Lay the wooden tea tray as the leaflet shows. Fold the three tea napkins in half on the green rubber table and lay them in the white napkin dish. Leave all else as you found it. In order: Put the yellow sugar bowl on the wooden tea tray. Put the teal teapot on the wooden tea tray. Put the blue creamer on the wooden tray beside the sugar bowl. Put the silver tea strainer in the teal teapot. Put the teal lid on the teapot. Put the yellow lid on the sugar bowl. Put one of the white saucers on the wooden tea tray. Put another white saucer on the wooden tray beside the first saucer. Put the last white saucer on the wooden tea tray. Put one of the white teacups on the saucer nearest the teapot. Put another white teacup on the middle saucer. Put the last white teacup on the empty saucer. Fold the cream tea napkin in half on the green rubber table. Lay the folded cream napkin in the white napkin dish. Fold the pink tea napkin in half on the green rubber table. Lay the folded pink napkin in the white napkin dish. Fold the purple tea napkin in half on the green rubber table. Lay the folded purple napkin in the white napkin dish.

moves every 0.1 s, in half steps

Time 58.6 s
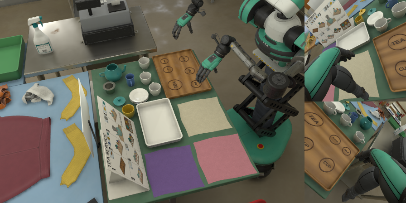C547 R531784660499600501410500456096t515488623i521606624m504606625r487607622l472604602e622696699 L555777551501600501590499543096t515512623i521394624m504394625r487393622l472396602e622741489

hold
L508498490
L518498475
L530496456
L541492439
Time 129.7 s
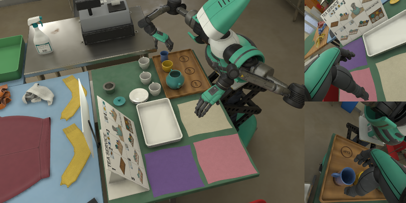C547 R497792640500600500599500487078t515501625i521593626m504593626r487593622l472595607e518757705 L547769486500600500590500543096t515512623i521394624m504394625r487393622l472396602e647753483

R472488478500532500500r500510500l500508496
R470486476500534500500i500504499
R470486476500534500500
R468486475500536500500
R468488477500536502500i500501500
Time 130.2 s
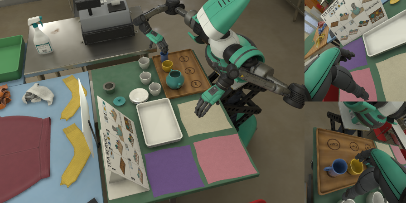C547 R488788633500600500590500456096t515490624i521602625m504603625r487603622l472601604e515756703 L547769486500600500590500543096t515512623i521394624m504394625r487393622l472396602e647753483

R470488478500534502500
R470486476500534500500
R467488473500534500500
R463492470500536502500
R458498467500536502500
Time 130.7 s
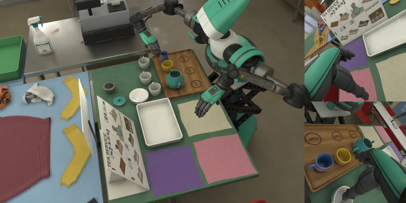C547 R479785626500600500570500429096t515490624i521603625m504603625r487603622l472601604e512755701 L547769486500600500590500543096t515512623i521394624m504394625r487393622l472396602e647753483

R452500464500534500500e480488486
R448502461500534500500e480486480
R448502461500536502500e481490482
R448504461500536502500e480492480
R448504461500534502500e481492480
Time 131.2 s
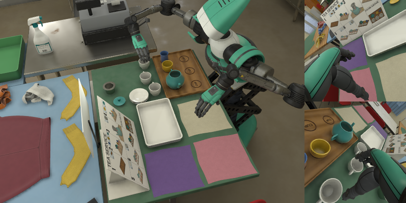C547 R465786616500600500543500410096t515490624i521603625m504603625r487603622l472601604e507752695 L547769486500600500590500543096t515512623i521394624m504394625r487393622l472396602e647753483

R449504459500534502500
R451502460500536502500
R450502462500536502500
R448502461500534502500
R449504459500534500500
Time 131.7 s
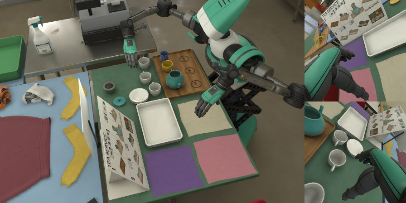C547 R453786606500600500514500401096t515490624i521603625m504603625r487603622l472601604e501750688 L547769486500600500590500543096t515512623i521394624m504394625r487393622l472396602e647753483

R449504459500536500500
R447506459500534502500e480486468
R445506459500534502500e481482464
R442510454500532502500
R437514447500528502500
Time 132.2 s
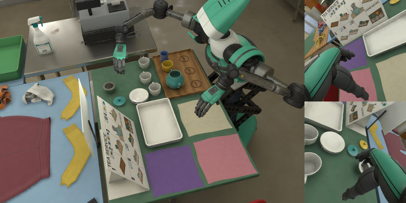C547 R438788594500600500482500402096t515490624i521603625m504603625r487603622l472601604e495747678 L547769486500600500590500543096t515512623i521394624m504394625r487393622l472396602e647753483

R435520445502528502500
R435518445502528502500
R437518447500528502500e477494428
R440520452500526502500
R452526462500516502500
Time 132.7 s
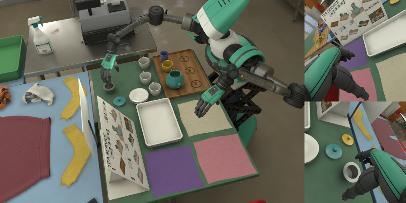C547 R420792580500600500456500410096t515490624i521603625m504603625r487603622l472601604e488747658 L547769485500600500590500543096t515512623i521394624m504394625r487393622l472396602e647753483

R467534473500508502500
R479530484
R487522491
R495510495
hold
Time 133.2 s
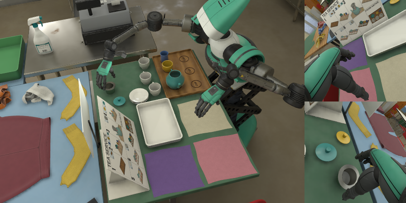C547 R413800574500600500451500413096t515490624i521603625m504603625r487603622l472601604e486750651 L547769486500600500590500543096t515512623i521394624m504394625r487393622l472396602e647753483

hold
hold
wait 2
R502502502
R502506502
R500510502
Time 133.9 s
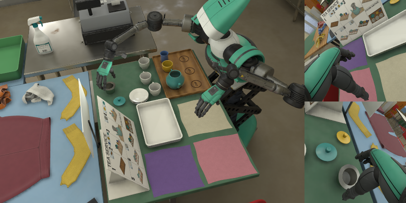C547 R413800574500600500451500413096t515490624i521603625m504603625r487603622l472601604e486751651 L547769485500600500590500543096t515512623i521394624m504394625r487393622l472396602e647753483

R500512502
R500512500
R500510500
R500510502
R500510502502500500500
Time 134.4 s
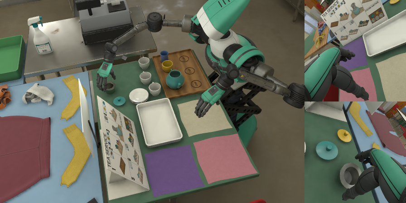C547 R413803574500600500451500413096t515490624i521603625m504603625r487603622l472601604e486752651 L547769485500600500590500543096t515512623i521394624m504394625r487393622l472396602e647753483

R500512502
R500510500
R500510500
R502510500
R502510500
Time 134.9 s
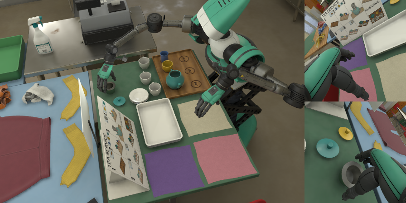C547 R413807574500600501451500413096t515490624i521603625m504603625r487603622l472601604e486753651 L547769485500600500590500543096t515512623i521394624m504394625r487393622l472396602e647753483

R500508500
hold
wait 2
Rt500507500i500495500m500494500r500496500l500496502
hold
Rt500507500i500495500m500494500r500496500l500496502
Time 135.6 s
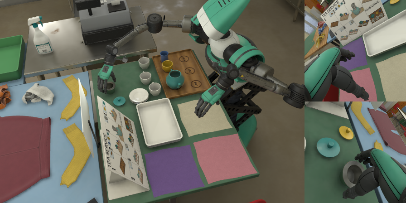C547 R413808574500600501451500413088t515496624i521598626m504599625r487600622l473597606e486754651 L547769486500600500590500543096t515512623i521394624m504394625r487393622l472396602e647753483

Rt500506500i500495500m500494500r500496500l500495502
Rt500507500i500495500m500494500r500496500l500495502
Rt500507500i500495500m500494500r500496500
Rt500507500i500495500m500495500r500496500l500496501
Rt500507500i500495500m500495500r500496500l500493501
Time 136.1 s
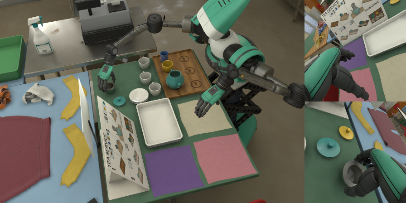C547 R413808574500600501451500413073t515504624i521592625m504592625r488595622l473592608e486754651 L547769486500600500590500543096t515512623i521394624m504394625r487393622l472396602e647753483

Rt500501500i500495500m499500500r500496500l500493501
Rt500504500i500499500m500499500r500493500l500499500
Rt500508500i500498500m500499500r500493500
Rt500513500i500496500m500497500
Rt500513500i500494500r500499500
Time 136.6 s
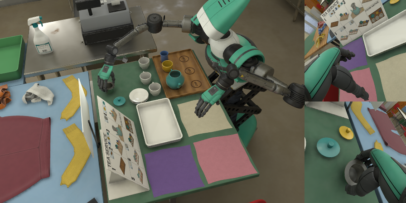C547 R413808574500600501451500413066t515508624i521589625m504590625r487587622l473587609e486754651 L547769486500600500590500543096t515512623i521394624m504394625r487393622l472396602e647753483

Rt501513499i500491500m500495500r500498500l500499500
Ri500491500m500494500l500496500
Rt500512499m500494500
Rr500498500
Rt500513499
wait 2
R500496500
